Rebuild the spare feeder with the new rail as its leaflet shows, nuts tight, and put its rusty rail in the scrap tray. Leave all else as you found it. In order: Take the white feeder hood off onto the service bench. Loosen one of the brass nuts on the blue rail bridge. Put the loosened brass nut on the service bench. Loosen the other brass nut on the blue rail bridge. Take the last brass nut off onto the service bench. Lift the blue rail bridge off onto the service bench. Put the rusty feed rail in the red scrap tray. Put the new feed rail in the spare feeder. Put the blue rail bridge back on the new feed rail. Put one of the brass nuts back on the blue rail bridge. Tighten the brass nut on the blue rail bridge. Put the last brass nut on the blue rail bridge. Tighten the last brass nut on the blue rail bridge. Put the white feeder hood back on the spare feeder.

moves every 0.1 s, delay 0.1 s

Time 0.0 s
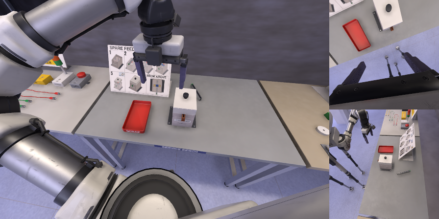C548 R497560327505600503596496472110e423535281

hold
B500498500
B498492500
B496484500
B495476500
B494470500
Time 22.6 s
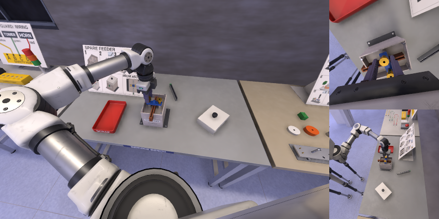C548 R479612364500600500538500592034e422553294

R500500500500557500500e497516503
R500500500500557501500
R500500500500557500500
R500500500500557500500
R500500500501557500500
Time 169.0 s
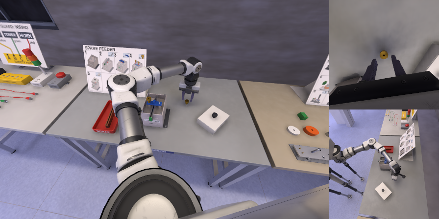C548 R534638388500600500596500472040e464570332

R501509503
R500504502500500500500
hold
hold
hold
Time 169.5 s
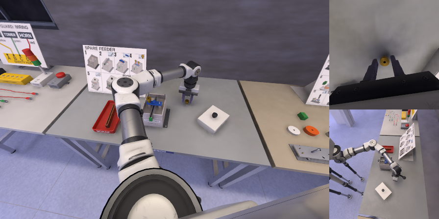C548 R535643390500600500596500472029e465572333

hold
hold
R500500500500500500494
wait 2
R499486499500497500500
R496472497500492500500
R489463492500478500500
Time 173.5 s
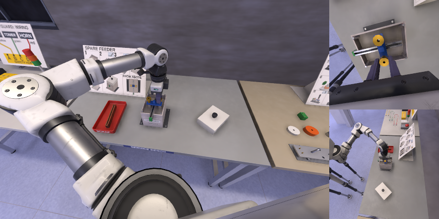C548 R492612362500600500525500597025e427550300

R500502500501558500500
R500502500501558500500
R500502500501558500500
R500502500501558500500
R499502500501557501500
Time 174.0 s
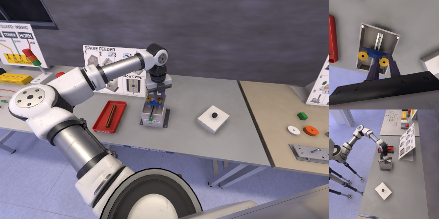C548 R492612362500600500597500526025e425558302

R499502500500557501500
R499502500500558501500
R499502500500558501500e499515503
R499502500500558501500
R499502500501558501500
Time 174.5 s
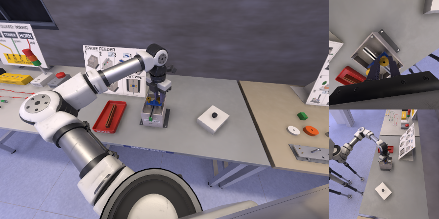C548 R493612362501600500571500429025e425564303

R499502500501557501500
R499502501501557501500
R499502501500558501500
R499502501501558501500e500495499
R499502501501558501500
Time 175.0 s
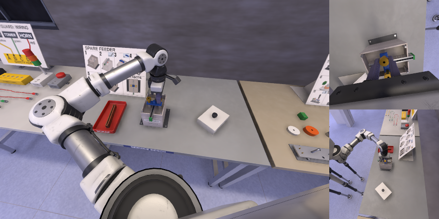C548 R493612362501600500474500403025e425569304

R499502501501557501500
R499502501501557501500
R499502501501558501500
R499502501501558501500e500492498
R499502501500558500500
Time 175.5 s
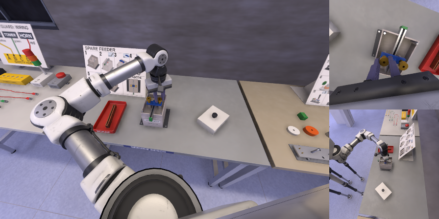C548 R493612362500600500403500474025e425570304

R499502501500554501510
R499502501501534501500
R499502501501513500500
hold
R500500500500497500500
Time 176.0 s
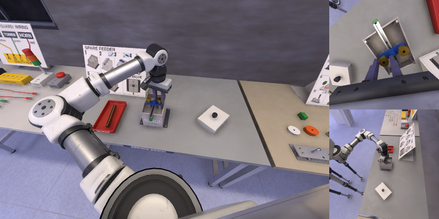C548 R492612362500600500410500544035e425568304

R500499500500477500500
R500500500500456500500
R500500500499445500500
R500500500499443500500
R500500500500443499500
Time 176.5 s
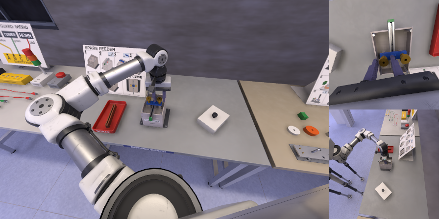C548 R492612362500600500400500493035e425566303

R500500500500443499500
R500500500500443500500
R500500500499443500500
R500500500500443499500
R500500500500443499500
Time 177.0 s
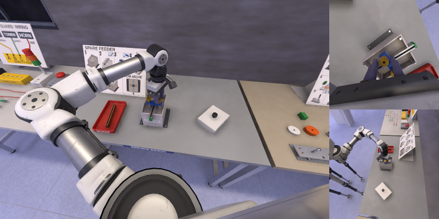C548 R492612362500600500457500410035e425559302

R500500500500444499500
R500500500500444500500
R500500500499443500500
R500500500499443499500
R500500500500443499500
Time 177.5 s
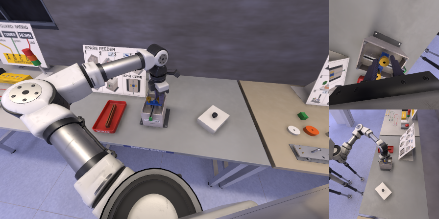C548 R492612362500600500556500417035e426552301

R500500500500443500500e500496499
R500500500500443500500e500499500
R500500500500443500500
R500500500500443500500e500501500
R500499500500443499500
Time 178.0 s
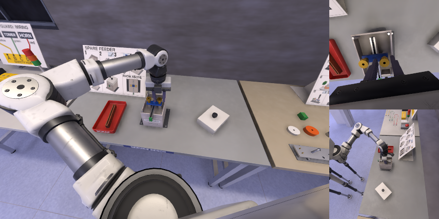C548 R492613362500600500600500507035e427548299

R500500500500443499500e500500500
R500500500500444500500e499503501
R501500500499444500500
R500500500499443499500e500501500
R500500500500443499500e499503500
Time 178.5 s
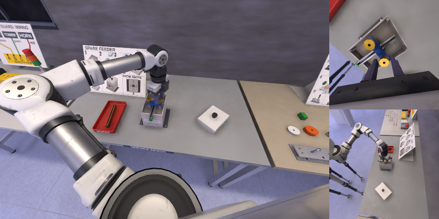C548 R492613362500600500544500590035e427548300

R500500500500447500485
R500500500500466500500
R500500500500487500500
hold
hold
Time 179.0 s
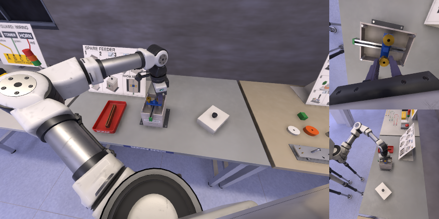C548 R492613362500600500474500596025e427547299

R499500500500500500500
R499500500500500500493
R500500501500500500504
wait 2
R499500500500523500500e497510502
R499500500500546500500
R499500501500556501500
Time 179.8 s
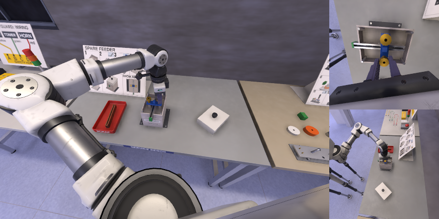C548 R492613362500600500495500600025e427548299

R499500501501557501500
R499500501501557500500
R499500501501557500500
R499500501501557500500e498515503
R499500501501557501500
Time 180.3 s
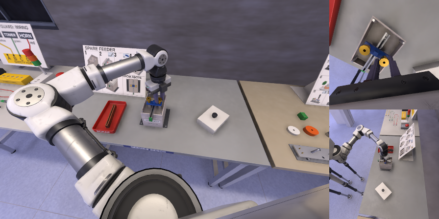C548 R492613362500600500584500554025e425556301

R499500501501557500500
R499500501501557500500
R499500501501557500500
R499500501501557501500
R499500501501557501500e500512503
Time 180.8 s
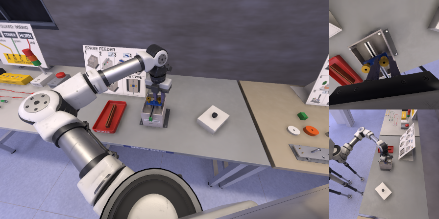C548 R492613362501600500589499454025e425562303

R499500501501557501500
R499500501501557501500
R499500501501557500500
R499500501501557500500
R499500501501557501500e500495499
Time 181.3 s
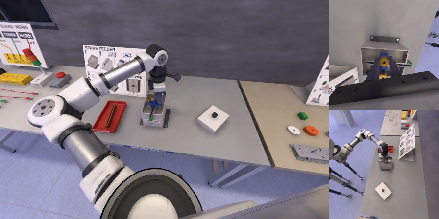C548 R493613362501600500505500400025e425568304

R499500501501557501500
R499500501501557501500
R499500501501557501500
R499500501501557500500
R499500501501557500500e499495498
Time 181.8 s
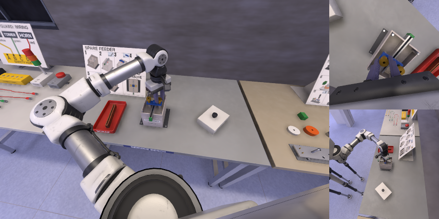C548 R493613362500600500416500446025e425569304

R499500501501555500500e499486496
R499500501501542501500
R499500501501528501500
R499500500501520500500
R499500500501519500500
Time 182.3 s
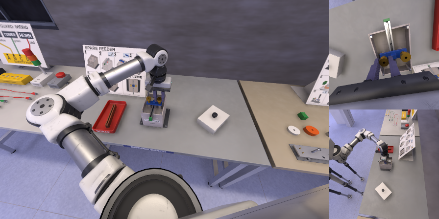C548 R493613362500600500402501519025e425567304

R499500500500519501500
R499500500500517501510
R499500500500511500509
hold
hold
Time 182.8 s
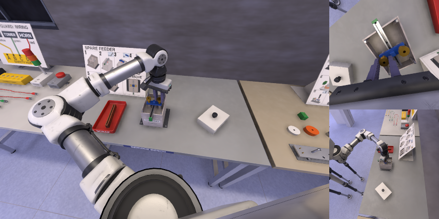C548 R493613362501600500411501545025e425568304

hold
hold
R500500500500496500500
R500500500500477500500
R500500500500456500500
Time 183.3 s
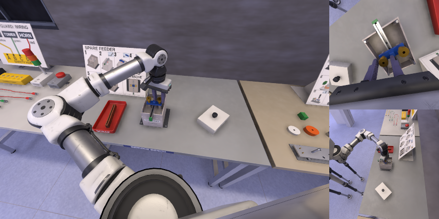C548 R492613362501600500408500539034e425568303

R501500500500445500500
R501500500499443500500
R500500500499443499500
R500499501500443499500
R500500500500443500500
